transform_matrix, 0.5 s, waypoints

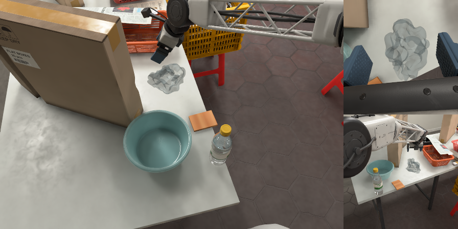R 1226 -191 970, 48 18 -86, 34 -94 -1, 94. Camera 831 368 1597, 30 -45 -84, -87 -49 -4
matrix: 0.806 0.345 0.481 1.226 0.291 -0.939 0.185 -0.191 0.516 -0.009 -0.857 0.970; gripper: 0.094

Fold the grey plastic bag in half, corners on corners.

matrix: 0.943 0.209 0.260 1.231 0.201 -0.978 0.055 -0.189 0.266 0.000 -0.964 0.900
